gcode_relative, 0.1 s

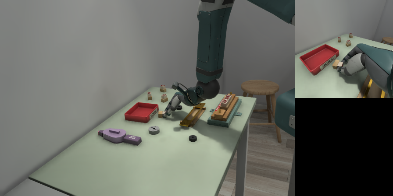R 111 -554 14, 51 -43 -74, -65 -76 0, 6, tips 16 31 124, 15 61 126, 6 44 67. Base. Camera 644 202 473, -47 -79 -39, -83 55 -10

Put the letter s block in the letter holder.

G91 G1 X0.2 Y-0.8 Z5.3 A0.0 B0.0 C0.0 S0.0
M100 (thumb) -0.2 -0.8 1.0
M100 (index) -0.1 1.0 1.1
M100 (middle) 0.0 0.1 -1.3
